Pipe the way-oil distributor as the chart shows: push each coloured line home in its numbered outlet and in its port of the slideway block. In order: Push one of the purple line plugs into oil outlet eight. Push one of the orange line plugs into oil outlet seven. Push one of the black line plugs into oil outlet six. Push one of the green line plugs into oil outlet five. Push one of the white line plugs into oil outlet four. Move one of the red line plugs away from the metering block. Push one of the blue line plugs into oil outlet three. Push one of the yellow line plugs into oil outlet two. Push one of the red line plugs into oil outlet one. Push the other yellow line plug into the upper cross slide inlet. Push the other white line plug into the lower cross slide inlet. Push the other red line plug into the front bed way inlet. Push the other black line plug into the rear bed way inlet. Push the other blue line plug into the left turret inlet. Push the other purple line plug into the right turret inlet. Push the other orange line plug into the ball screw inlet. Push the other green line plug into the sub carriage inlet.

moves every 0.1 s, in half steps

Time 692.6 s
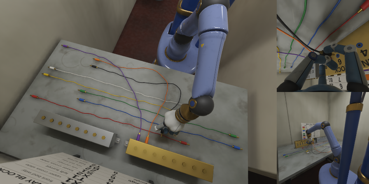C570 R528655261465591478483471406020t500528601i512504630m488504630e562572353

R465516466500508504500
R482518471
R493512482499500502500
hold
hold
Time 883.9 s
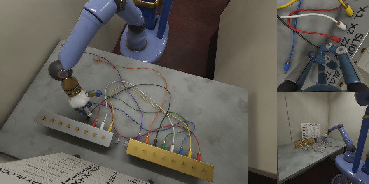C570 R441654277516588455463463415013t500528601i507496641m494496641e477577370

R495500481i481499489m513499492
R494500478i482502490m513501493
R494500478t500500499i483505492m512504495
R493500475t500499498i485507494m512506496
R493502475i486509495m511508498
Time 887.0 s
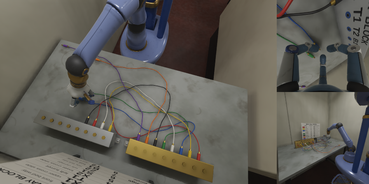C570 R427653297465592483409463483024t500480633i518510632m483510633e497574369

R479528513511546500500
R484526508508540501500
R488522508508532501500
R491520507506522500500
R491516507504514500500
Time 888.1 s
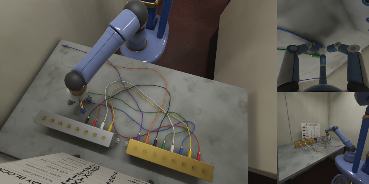C570 R422660300463593505408462514022t500482634i518510632m483510633e498584357

Rt500517497
Rt500523487
Rt500522485
Rt500520483
Rt500518482
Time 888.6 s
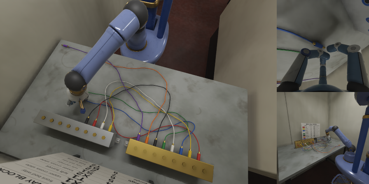C570 R422660300463593505408462514018t500511621i518510632m483510633e498584357

Rt500516481
Rt500512486
hold
hold
R502502501t500500498
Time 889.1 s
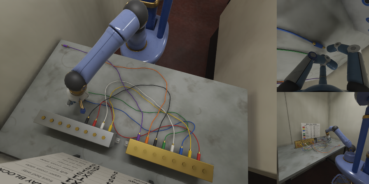C570 R422660300463593505408462514030t500528602i518510632m483510633e498584357

R506504502500498500500t500500499
R508506501500494500500
R508506501500494500500t500500501
R508506501500494500500t500500502
R507508503500494500500t500500501
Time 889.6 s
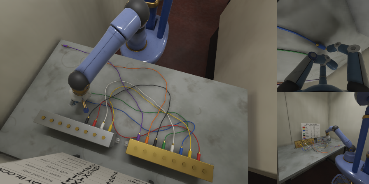C570 R424662301463593503408462510029t500528602i518510632m483510633e499583358

R508508501500496500500t500500498
R508508501500496500500
R508508501500494500500t500499497
R507508503500494500500
R506510502500496500500t500499500
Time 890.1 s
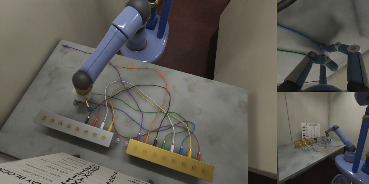C570 R426665301462593501407462505029t500527599i518510632m483510633e500582359

R504510500t500500501
R503510499
R502510501t500501502
R502508501t500501502
R500508500
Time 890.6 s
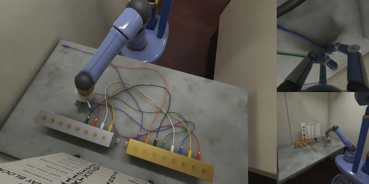C570 R427667301462593501407462505029t500528602i518510632m483510633e501582359

R500508500t500500498
R500506500
R500506500
R500506500
R500506500e504506495
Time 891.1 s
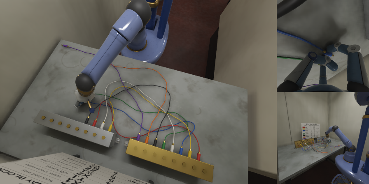C570 R427669301462593501407462505029t500528599i518510632m483510632e501583358

R500506500t500500501e505506493
R500500500
Rt500500502
Rt500500502
hold
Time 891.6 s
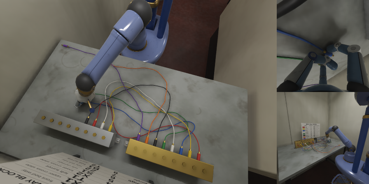C570 R427669301462593501407462504029t500528601i518510632m484510632e502583358

Rt500500498
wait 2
R498498499
hold
R500498500t500500501
hold
Rt500500502
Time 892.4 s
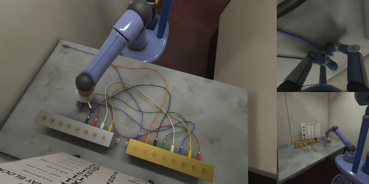C570 R427669301462593501407462505029t500528600i518510632m483510633e502583358

Rt500500502
Ri494497501m505497501
Rt500500498
Ri491495496m509495495
R500500500i490495493m509494493
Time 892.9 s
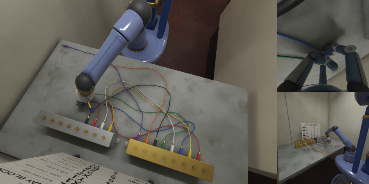C570 R427669301462593501407462505022t500528600i513506632m487507633e502583358

Ri490495493
Ri489497492
Rt500500501i488499492
hold
Rt500500502i489500493
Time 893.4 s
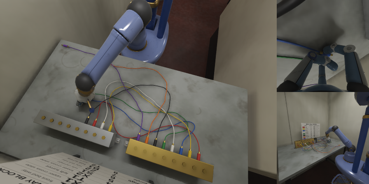C570 R427669301462593501407462505021t500528600i511504630m486504632e502583358

Rt500500502m510499495
hold
hold
R500484500500498500500
R500470500500494500500
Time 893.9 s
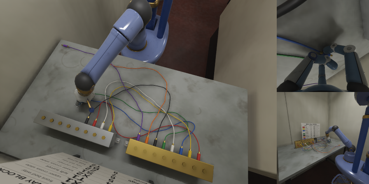C570 R427668301462593501407462504021t500528602i511504630m486504632e501583359

R499468502496482498500
R499476502494470498500
R500474500491460496500
R503472499489452495500
R503470497490450494500
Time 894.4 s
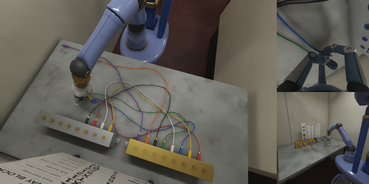C570 R427659300468593482410464474021t500528602i511504630m486504632e497574369

R504472495490450492500
R506474490490450492500
R510476487490450492500
R511482483491448490500
R512490481494448489500
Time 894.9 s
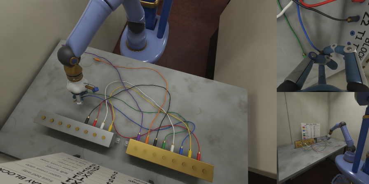C570 R430653296489593464429467438021t500528602i511505630m486503631e487569379

R514496478495448487500
R515500476495450487500
R512502477495452487500
R510504476496456488500
R509508469498466490500
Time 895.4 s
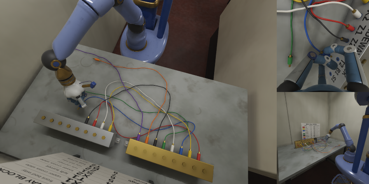C570 R434653290515591462458471414021t500528602i511505630m486503631e476574375

R507514464498478495500
R501516466499490497500
R496516472
R495510485
R498504495
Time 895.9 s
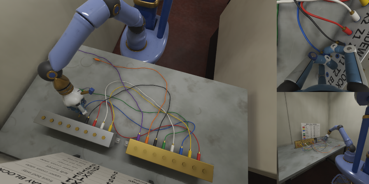C570 R434657283520591463464471411021t500528602i511505630m486503631e472581368

hold
hold
hold
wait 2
R503496493497502501500
R506494485495502502500
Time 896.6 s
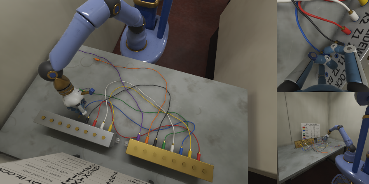C570 R435657281519590461463470412020t500528602i511505630m486503631e472580368

R508494482495502502500
R508494482495502502500
R502498486
R497502492
R493506495
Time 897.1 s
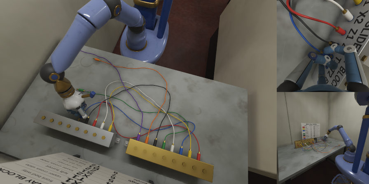C570 R435656278517589459463467413021t500528602i511505630m486503631e472581367

R495504496
R495504496
R495504496
R493502497498500499500
R491500496496502500500
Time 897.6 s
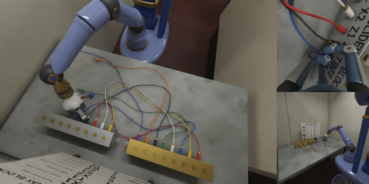C570 R434657277518589458463467413020t500528602i511504630m486503631e471582366

R491500496
R492500494497502503500
R492500492495502502500
R494498493
R496500494
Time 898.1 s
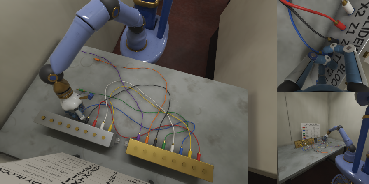C570 R432657276516588455462463415020t500528602i511503630m487502630e471582366

R497500492
hold
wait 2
Ri507504501m495503499
Rt500500497i509508506m491509506
Rt500499497i508511506m493512506
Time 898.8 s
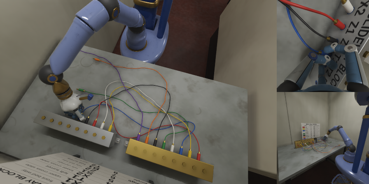C570 R432657275516588455462463415024t500528601i515505630m484504630e470583366

Ri506509505m495509505
Ri499501503m502501503
Ri495496502m505496502
Rt500500501i495495502
Rt500501501i495496501m505496501
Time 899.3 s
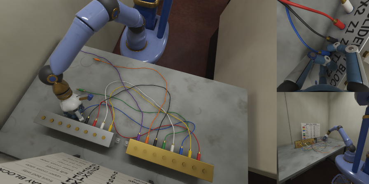C570 R432657275516588455462463415029t500527599i517510637m482510637e470583366

Rt500501501i498499502m502499502
Rt500501502i500501503m500500503
Rt500501502i502502503m499501503
Ri503502504m498502504
R500498504t500500499i504503505m496503505
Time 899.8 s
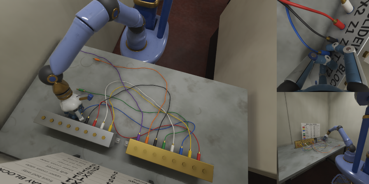C570 R432657275516588455462463415028t500529602i516509641m484509641e470583366

R503488525i504503505m496503505
R504480543i504503504m496503504
R504484536
R502492516500500500500t500500501
R500498504
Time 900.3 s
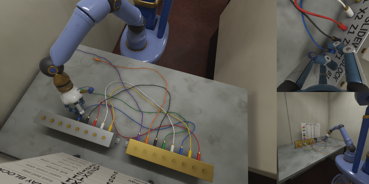C570 R433654281516587454462462415036t500528600i521512646m479512646e472578371

hold
Rt500500501
hold
Ri491495501m508495500
Ri485491494m515491494
Ri485491493m516491493
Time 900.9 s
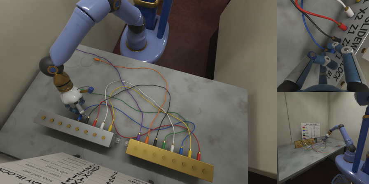C570 R433654282516587454462463415027t500529602i515509646m484509646e472578371

Ri484490491m516491492
Ri487492493m513492493
Ri487494493m513493493
Ri488495493m513495492
Rm513495492
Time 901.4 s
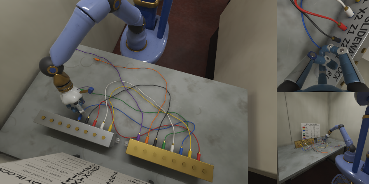C570 R432654281516587454462463415011t500528602i506501641m494501642e472578371

Rm513495492
Rt500500499m513494492
Rt500500498
Rm513494492
hold
Rt500500501
R498500495
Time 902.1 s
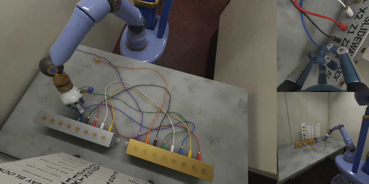C570 R432654281516587454462462415011t500528600i507500642m495500642e472578371

R496500488t500500502
R496500483
R495500481i487499494
R494500478i488500494
R494500478t500500498i489503496m511503495
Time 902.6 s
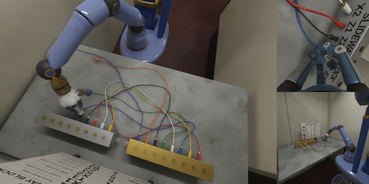C570 R431654278516588455462463415019t500528602i507490639m495490639e471580368

R495502476i490506498m511506497
R495502476i491508499m510508498
R495502476i487507497m513507497
R496504479
hold
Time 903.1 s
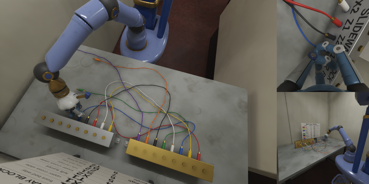C570 R430654276516588455462464415025t500528600i507485637m495485637e470583366

hold
hold
R503502499t500475528i499516495m499516495
R506502511t500465530i505522494m492522494
R507502518t500463526i512526493m485527493
R507498520t500471512i514521494m486520495
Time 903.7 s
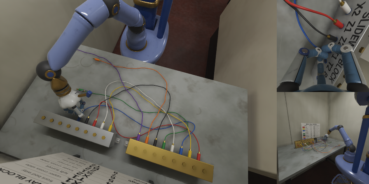C570 R431654277516588454462463415003t500506624i510498633m489497633e471580368

R507488520i506509499m493509499
R504476517t500489502i502501502m499502502
R503464519t500494501i498498504m502499504
R503456525500502500500i498498502m503499502
R494452550501514503500
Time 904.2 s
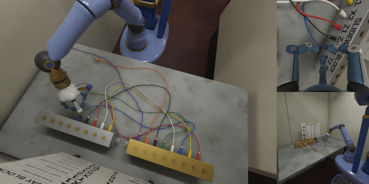C570 R433647283515587454461462416025t500481633i518510633m482511633e474575374

R482456575503528503500
R468474593505538504500
R456496601506544507500
R450508605508546508500
R450510605508546506500
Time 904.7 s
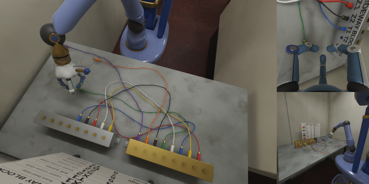C570 R423642308495589455437462432024t500480633i517510633m483510633e483565391

R450512605508548506500
R450514605508548506500
R450514603509546504500
R448514602509546504500
R448512602511546505500
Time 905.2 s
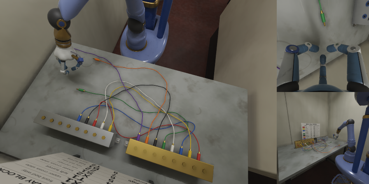C570 R411645333476591465417462459024t500480633i517510633m483510633e487561402

R448512604512548503500
R446514603510548502500
R447514599510546502500
R448512602511546500500
R449514600511546500500
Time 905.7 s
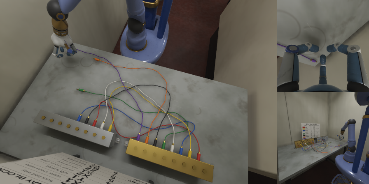C570 R396649364464592488407463498024t500480633i517510633m483510632e487561405

R449522596511546500500
R452530588511542500500
R461536572509536499500
R470540555507530499500e471518455
R481536535504522500500
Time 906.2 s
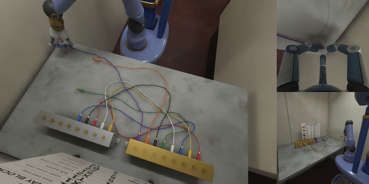C570 R385657386464593508411463528024t500480633i517510633m483510632e479564396

R487528521504514502500
R495516513
R498506504
hold
hold
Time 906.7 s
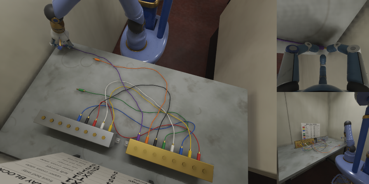C570 R383661389464593512413462533024t500480633i517510633m483510632e477566393

Rt500511506
Rt500515501
Rt500520492
Rt500523486
Rt500521484
